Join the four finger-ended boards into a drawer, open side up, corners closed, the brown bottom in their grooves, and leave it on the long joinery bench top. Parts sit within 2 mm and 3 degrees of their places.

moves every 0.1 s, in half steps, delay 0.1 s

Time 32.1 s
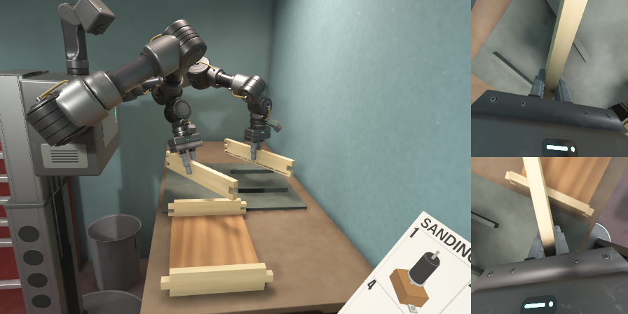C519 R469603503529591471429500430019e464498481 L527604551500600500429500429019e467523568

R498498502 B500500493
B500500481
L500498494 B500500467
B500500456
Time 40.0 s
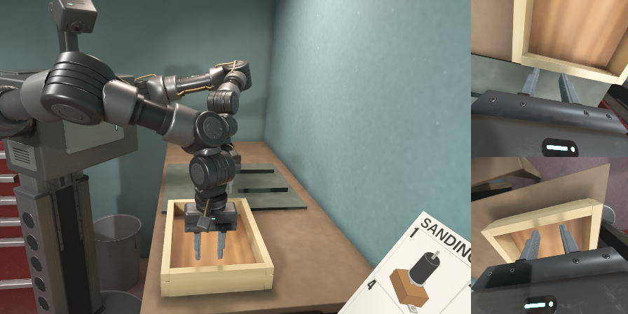C519 R492614400498600507401500485040e434521387 L493614489503599487401501485040e504523553

R524558469e521568513 L456558508
R513566487500500500500 L480564503
R504558498 L496556498
R500532510 L500532490
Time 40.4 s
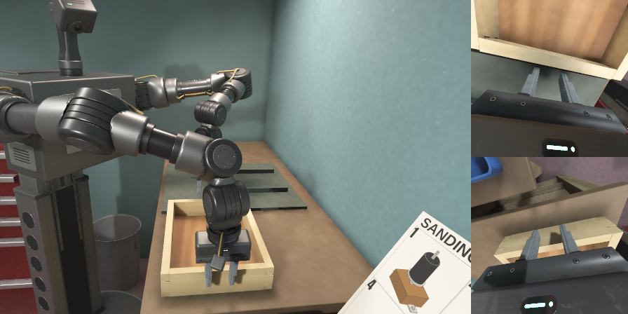C519 R498625391498599514401500485040e438536390 L483625491502599486401500485040e506531550

R497508516 L501508486
R495498516 L501498486
R495498512 L501498488
R500500510 L500500490
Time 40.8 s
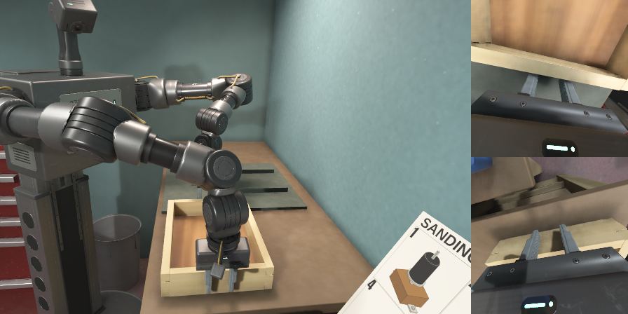C519 R497629394498599514401500485040e439538390 L483629489502599486401500485040e506534548

R500500508 L500500492
hold
hold
R500480496 L500478506
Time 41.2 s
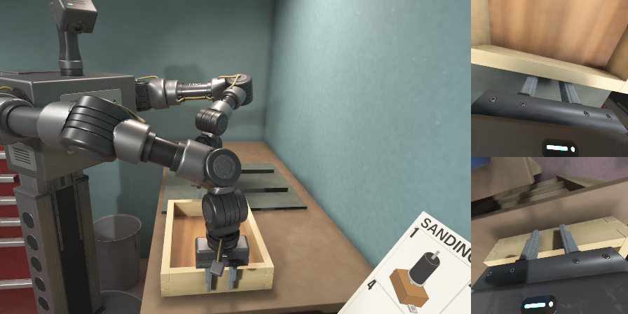C519 R497629395498599513401500485040e438538389 L483629488501599487401499485040e506534546

R503458484502500500517 L499456518498500498517
R503436472 L497438528e492448536
R503426472500500500536 L495426530498500500534e486438541
R503416476 L495418526e482436543
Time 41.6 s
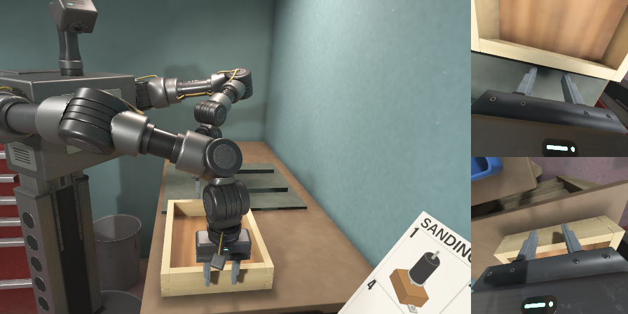C519 R498621391498599514401500485055e438533389 L483621491502599486401500485056e505528551

R501414480500500500524 L495416520500500500523e478434537
R503410482 L497412518
R501412486500500500520 L499412514502500500520
R501412488 L499412514
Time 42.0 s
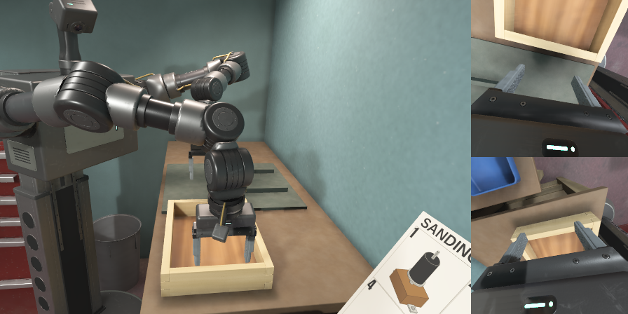C519 R499602387499599514401501485094e437522392 L482603496503599486401500485094e501513560

R501418488 L497418512
R500448494 L498448508
R500482498 L500482502
hold
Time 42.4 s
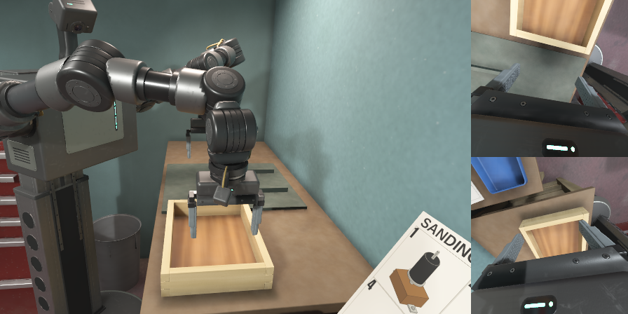C519 R499586385499599513401501485110e437514397 L481586499503599486401500485110e495503566

hold
hold
hold
hold
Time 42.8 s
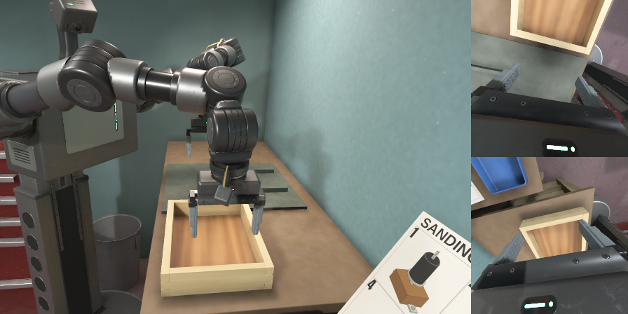C519 R499586384498599514401501485110e437515398 L482586498502599486401500485110e495503566

hold
hold
hold
R500500500
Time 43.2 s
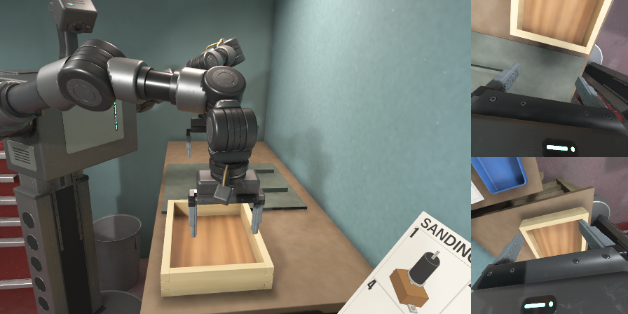C519 R499586384498599514401501485110e437515398 L482586499502599486401500485110e495503566

hold
hold
hold
hold
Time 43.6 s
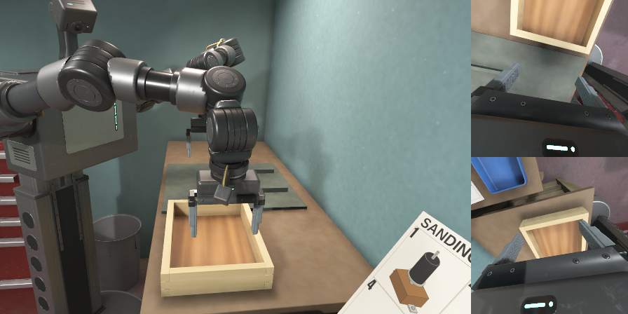C519 R499586384499599514401501485110e437515398 L481586499502599486401500485110e495503566

hold
hold
hold
hold
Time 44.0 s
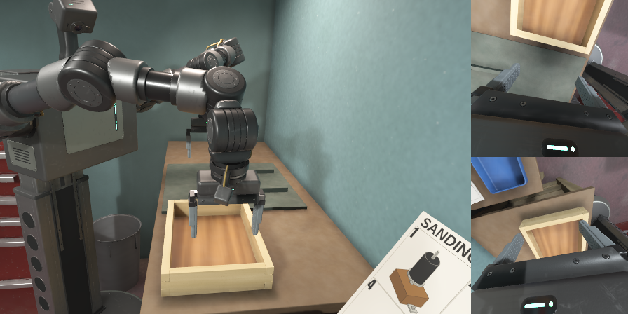C519 R499586384498599514401501485110e437515398 L481586499502599486401500485110e495503566

done
